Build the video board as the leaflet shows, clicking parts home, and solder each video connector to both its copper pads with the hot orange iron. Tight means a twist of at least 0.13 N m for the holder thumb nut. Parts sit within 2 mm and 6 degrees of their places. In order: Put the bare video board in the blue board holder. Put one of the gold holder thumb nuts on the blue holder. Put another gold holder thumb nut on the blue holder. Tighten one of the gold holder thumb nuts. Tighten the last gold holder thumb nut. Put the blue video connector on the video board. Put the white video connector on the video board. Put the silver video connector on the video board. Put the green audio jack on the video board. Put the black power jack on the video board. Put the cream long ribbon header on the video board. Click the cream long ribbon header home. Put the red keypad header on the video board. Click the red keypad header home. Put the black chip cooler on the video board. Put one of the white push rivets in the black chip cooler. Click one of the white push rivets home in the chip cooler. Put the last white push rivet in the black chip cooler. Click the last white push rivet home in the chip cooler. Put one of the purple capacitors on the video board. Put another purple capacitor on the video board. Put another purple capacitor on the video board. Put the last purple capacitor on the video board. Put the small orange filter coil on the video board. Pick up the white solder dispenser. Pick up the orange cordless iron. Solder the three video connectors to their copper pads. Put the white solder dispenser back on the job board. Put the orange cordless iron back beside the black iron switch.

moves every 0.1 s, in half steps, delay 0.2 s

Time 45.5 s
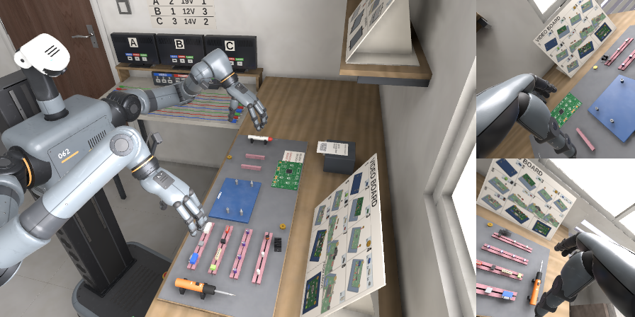C538 R456648391500600500587500450096t517487622i529606624m506607625r482607621e369630349 L496651496500600499414500550096t517513622i529394623m506393625r482393621e431655569

hold
B503500506
B510500520
B518501539
L505504503 B525501554
R509502504 B529502561
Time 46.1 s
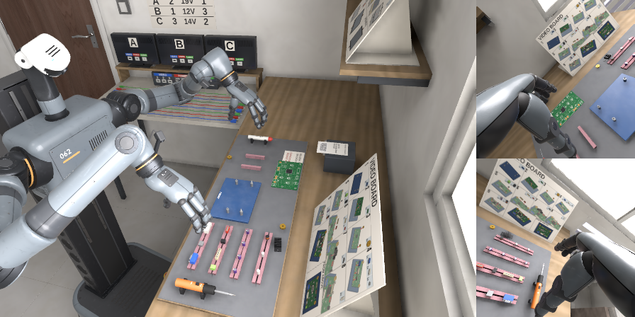C538 R460647394501600500589500454096t517487622i529606624m506607625r482607621e373630349 L497650500500600500412500547096t517513622i529394623m506393625r482393621e431655570

B529502560
B525501553
B519501537
R493498497 L495496497 B511500519
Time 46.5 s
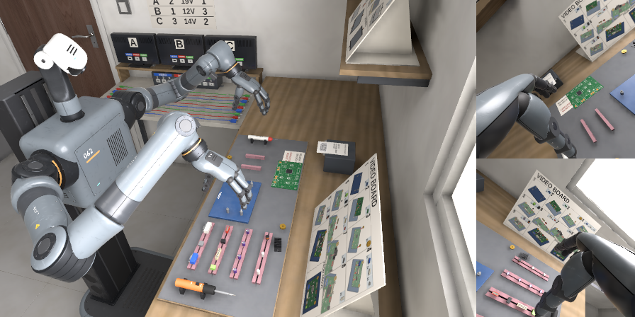C538 R485648411500600500595500470096t517487622i529606623m506607625r482607621e406630351 L501651523500600499405500531096t517513622i529394623m506393625r482393621e422655578

L497496496
R495498495 L497496496
R495498497
hold
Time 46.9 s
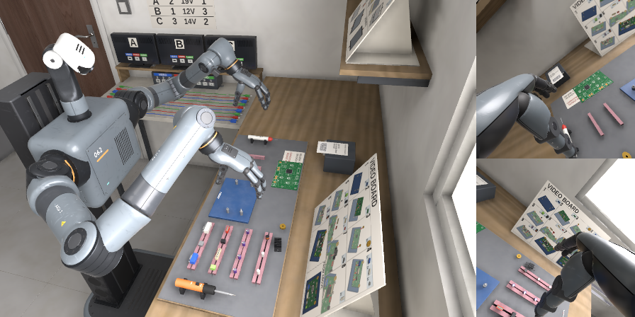C538 R492648417500600500597500475096t517487622i529606623m506607625r482607621e419630353 L502651529500600499403500526096t517513622i529394623m506393625r482393621e420655581

hold
hold
hold
hold
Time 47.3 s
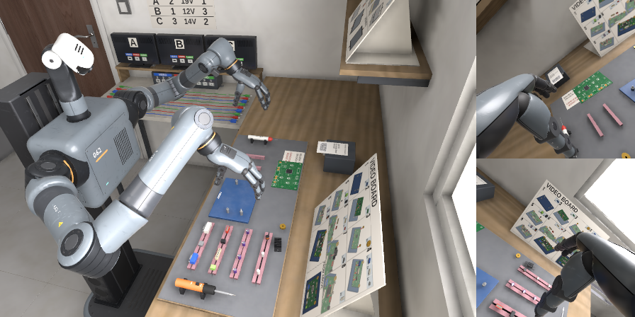C538 R491648416500600500597500475096t517487622i529606623m506607625r482607621e418630353 L502651528500600499403500526096t517513622i529394623m506393625r482393621e420655581

R500496500 L500496500
R500486500e500486500 L500486500e500486500
R500474500e500472500 L500474500e500472500
R498460500e500462500 L498460500e500462500
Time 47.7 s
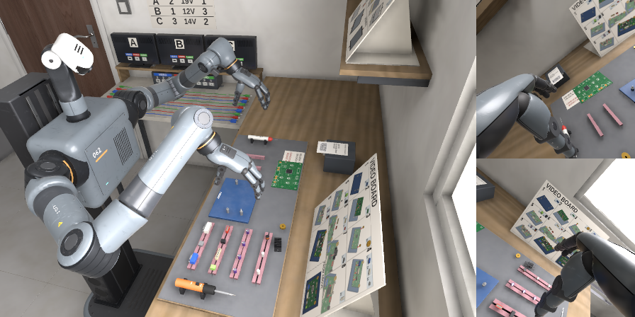C538 R491647416500600500597500475096t517487622i529606623m506607625r482607621e418630353 L502650528500600499403500526096t517513622i529394623m506393625r482393621e420655581

R498452500e502456502 L498452500e504456499
R500452500e500456502 L500450500e504454499
R500454500e500458500 L500454500e502456500
R500458498e500458500 L502458498e500458500
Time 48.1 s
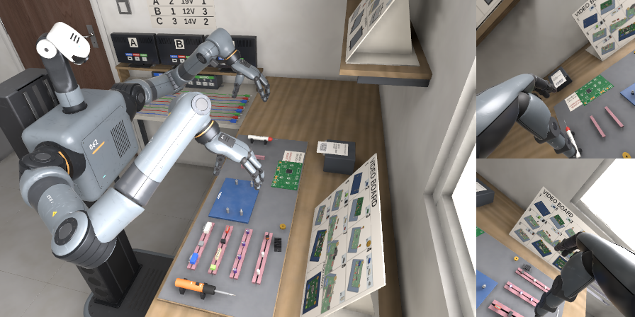C538 R491638416500600500597500475096t517487622i529606623m506607625r482607621e418623353 L502641528500600500403500526096t517513622i529394623m506393625r482393621e420647581

R500456498e500456500 L500456498e500456500
R500456500e500456500 L500456498e500456500
R498458500e500456500 L500458500e500456500
R500458500e500456500 L500458500e500458500
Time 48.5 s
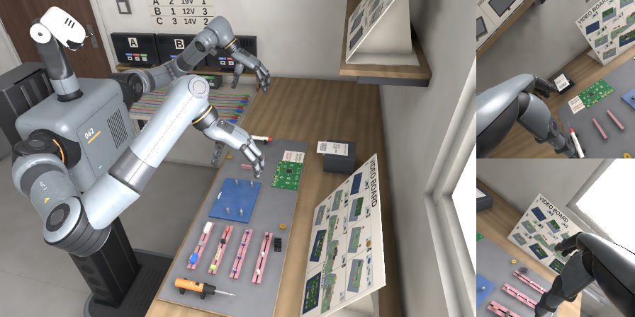C538 R491630416500600500597500475096t517487622i529606623m506607625r482607621e418613353 L502632528500600499403500526096t517513622i529394623m506393625r482393621e421637581

R500458500e500458500 L500458500e500458500
R500458500e500458500 L500458500e500458500
R498460500e500460500 L500460500e500460500
R500460500e500460500 L498460500e500460500
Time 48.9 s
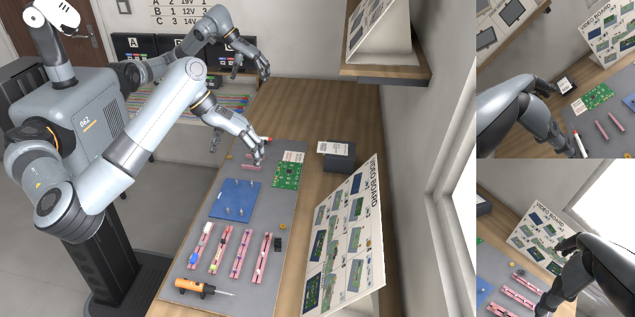C538 R491619416500600500597500475096t517487622i529606623m506607625r482607621e418604353 L502622528500600499403500526096t517513622i529394623m506393625r482393621e421628581

R500464500e500464500 L498464500e498464500
R500474500e498468498 L500474500e496470499
R500486500e498480498 L500486500e496482499
hold
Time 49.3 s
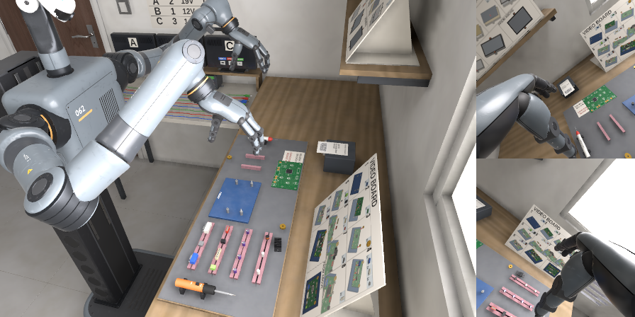C538 R491611416500600500597500475096t517487622i529606623m506607625r482607621e418595353 L502614528500600499403500526096t517513622i529394623m506393625r482393621e421620581

hold
hold
hold
hold
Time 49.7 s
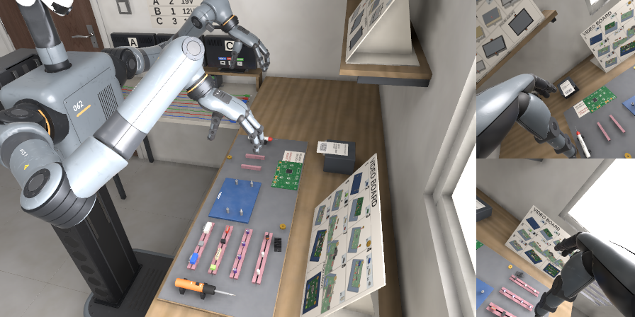C538 R491610416500600500597500475096t517487622i529606623m506607625r482607621e418593352 L502613528500600499403500526096t517513622i529394623m506393625r482393621e420617581

Rm500497500
Rm500480498r501487501
Rm500453484r503461495
Ri500499500m500445461r505440469
Rm500462456r503450452
